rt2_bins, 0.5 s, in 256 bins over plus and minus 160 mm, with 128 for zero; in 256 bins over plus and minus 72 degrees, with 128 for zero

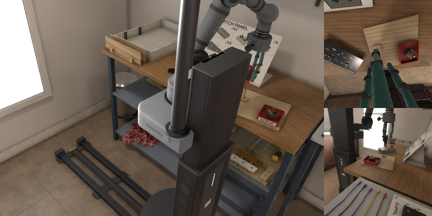R -1 -445 1037, 4 -2 -100, -77 -64 -1, 57. Base. Camera -543 791 1745, 54 -59 -60, -72 -70 5

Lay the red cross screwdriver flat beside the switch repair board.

0 120 131 129 118 101 130 115 128 128 128
